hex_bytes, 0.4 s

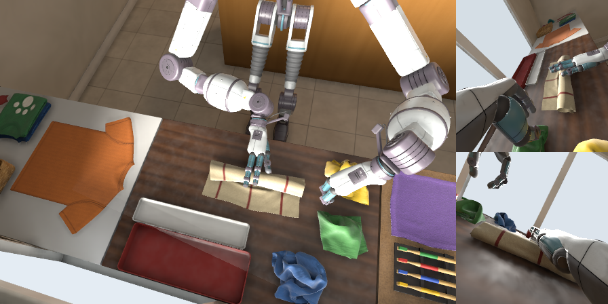R 52 1038 437, -3 84 -54, -29 -52 -80, 35, tips 72 128 92, 37 177 119, 6 190 126. L 279 869 286, 1 100 0, 94 -1 35, 30, tips 22 -33 153, 30 -84 155, 6 -83 155. Base. Camera 1812, -6 89 45, 100 7 0

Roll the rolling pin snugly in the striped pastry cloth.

7F26B57BB800800800B4E8197FD7F7800800800800800800800800800800800800BE7800800800800800800800800800800800800
